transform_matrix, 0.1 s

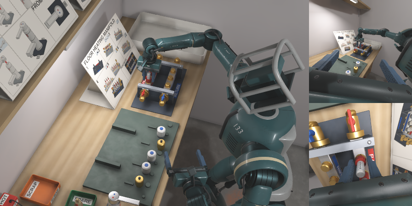R 470 -436 903, 0 -1 -100, 98 -20 0, 35. L 321 160 1113, 23 -97 -7, -97 -22 -12, 110. Base. Camera 431 953 2241, 0 -68 -74, -100 -5 4
right matrix: 0.202 0.979 -0.001 0.470 0.979 -0.202 -0.005 -0.436 -0.006 0.000 -1.000 0.903; gripper: 0.035
left matrix: -0.101 -0.967 0.234 0.321 -0.095 -0.224 -0.970 0.160 0.990 -0.120 -0.070 1.113; gripper: 0.110
base: 0.000 0.000 0.000

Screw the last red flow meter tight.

right matrix: -0.239 0.971 -0.002 0.471 0.971 0.239 -0.001 -0.436 -0.001 -0.002 -1.000 0.903
left matrix: -0.101 -0.967 0.234 0.322 -0.095 -0.224 -0.970 0.160 0.990 -0.120 -0.070 1.113
